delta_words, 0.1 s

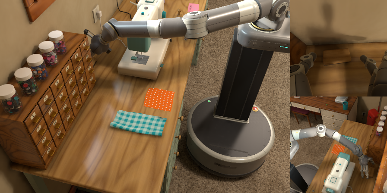R -318 937 1249, -57 77 30, 38 -7 92, 129, tips 0 -77 176, 30 125 157, 0 75 178, -30 124 157. Camera 1022, -1 71 70, 100 1 0

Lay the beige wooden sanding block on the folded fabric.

R near 1 tipaway 0 open 1t500500500i500500500m500500500r500500499
